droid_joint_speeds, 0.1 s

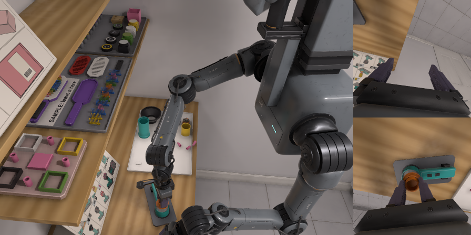R joints 71 -1 -106 66 -68 -11 -37, 454 34 93, 0 0 -100, 25 -97 0, 35. L joints -5 1 4 120 9 -86 -13, 478 301 204, 47 6 -88, -2 100 6, 94. Torso joints 724. Base. Camera 515 698 1175, -11 -73 -67, -99 12 4

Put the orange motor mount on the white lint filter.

[0.00, 0.00, 0.00, 0.00, 0.00, 0.00, 0.00, 0.73, 0.00, 0.00, 0.00, 0.00, 0.00, 0.00, 0.00, 0.00, 0.000, 0.000, 0.000, 0.00]
